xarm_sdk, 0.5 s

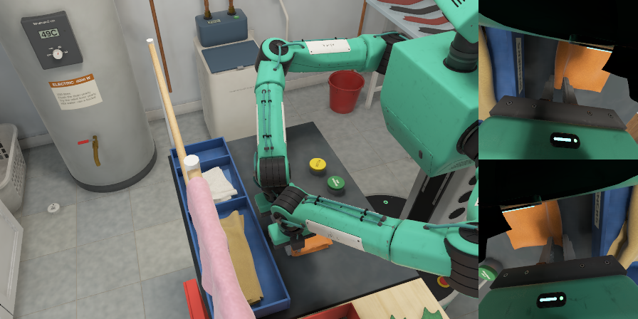R 573 87 19, -11 2 -99, 99 1 -11, 18. L 572 182 19, -10 -5 -99, -99 0 10, 17. Base. Camera 828 675 923, -17 -68 -71, -96 29 -5
right.set_servo_cartesian([572.9, 87.0, 19.4, -173.8, -1.4, 90.1])
right.set_gripper_position(137)
left.set_servo_cartesian([572.5, 182.1, 18.5, 174.2, -2.6, -90.0])
left.set_gripper_position(128)
base.move(0.0, 0.0, 0.0)

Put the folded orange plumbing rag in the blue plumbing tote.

right.set_servo_cartesian([569.3, 87.5, 19.2, -173.8, -1.4, 90.1])
right.set_gripper_position(84)
left.set_servo_cartesian([569.1, 182.6, 18.5, 174.1, -2.7, -90.0])
left.set_gripper_position(81)
base.move(0.0, -0.1, 0.0)
